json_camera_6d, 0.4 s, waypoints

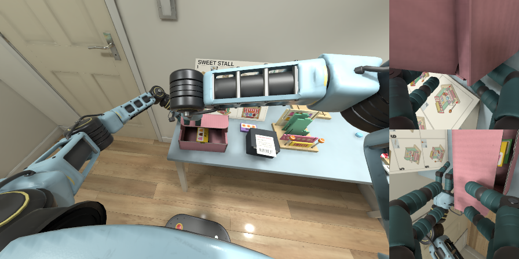R 0 -66 467, 6 1 100, -9 100 -1, 26, tips 19 -22 131, 19 21 131, -19 21 131, -19 -21 131. L -10 -60 702, 77 44 47, -63 37 68, 40, tips 19 28 131, 19 -28 131, -19 -28 131, -19 28 131. Base. Head 12 51. Camera 1309, 0 -63 -78
{"right": {"position": [0.000, -0.066, 0.467], "rotation": [0.994, 0.087, -0.064, -0.088, 0.996, -0.008], "gripper": 0.026, "thumb": [0.019, -0.022, 0.131], "index": [0.019, 0.021, 0.131], "middle": [-0.019, 0.021, 0.131], "ring": [-0.019, -0.021, 0.131]}, "left": {"position": [-0.010, -0.060, 0.702], "rotation": [-0.129, 0.817, -0.562, -0.630, 0.370, 0.682], "gripper": 0.040, "thumb": [0.019, 0.028, 0.131], "index": [0.019, -0.028, 0.131], "middle": [-0.019, -0.028, 0.131], "ring": [-0.019, 0.028, 0.131]}, "base": [0.000, 0.000, 0.000], "head": [0.208, 0.891]}

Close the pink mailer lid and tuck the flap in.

{"right": {"position": [0.000, -0.066, 0.467], "rotation": [0.994, 0.087, -0.064, -0.087, 0.996, -0.007], "gripper": 0.045, "thumb": [0.019, -0.031, 0.131], "index": [0.019, 0.031, 0.131], "middle": [-0.019, 0.030, 0.131], "ring": [-0.019, -0.030, 0.131]}, "left": {"position": [-0.010, -0.060, 0.702], "rotation": [-0.129, 0.817, -0.562, -0.631, 0.370, 0.682], "gripper": 0.040, "thumb": [0.019, 0.029, 0.131], "index": [0.019, -0.029, 0.131], "middle": [-0.019, -0.028, 0.131], "ring": [-0.019, 0.029, 0.130]}, "base": [0.000, 0.000, 0.000], "head": [0.207, 0.891]}
